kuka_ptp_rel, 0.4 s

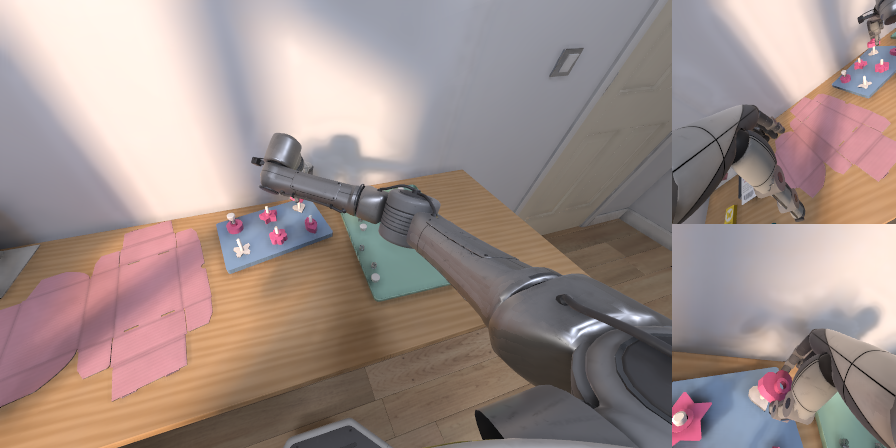R joints 66 18 -57 65 28 -87 84, 813 -74 84, 0 2 -100, 87 -50 -1, 29, tips 13 17 134, 16 77 135, 7 48 67, -11 46 61. L joints -31 79 62 139 89 -86 33, 380 500 325, 0 0 -100, -100 0 0, 104, tips 9 10 133, 25 -112 135, 7 -113 135, -11 -113 131. Torso joints 654. Base. Head -15 44. Camera 134 -18 596, 69 -18 -70, -26 -97 0

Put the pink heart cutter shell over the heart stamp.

R: PTP_REL {A1 -1.43, A2 -0.93, A3 -0.58, A4 -1.90, A5 -1.08, A6 2.48, A7 0.48}
R: GRIP(14.2)
